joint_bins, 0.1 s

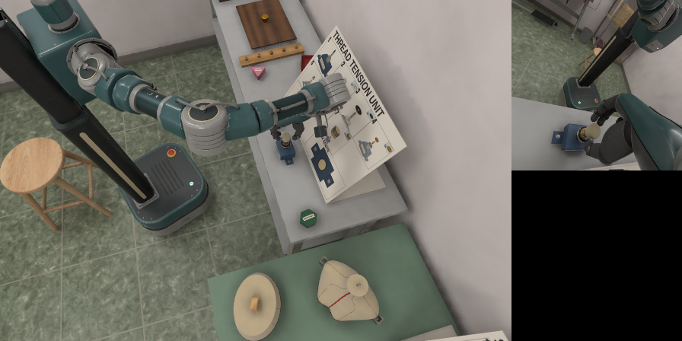R joints 111 70 -122 64 124 -112 -142, 418 -487 891, 1 0 -100, -72 69 0, 33, tips 15 23 125, 24 71 125, 7 71 125, -10 40 66, -21 38 59. Torso joints 592. Base. Camera 82 -878 1690, 22 39 -89, 82 -57 -5

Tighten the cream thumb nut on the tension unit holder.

127 128 128 128 127 128 126 89 128 128 128 128 128 128 128 128 128 128 128 128 128 128 128 128 128 128 128
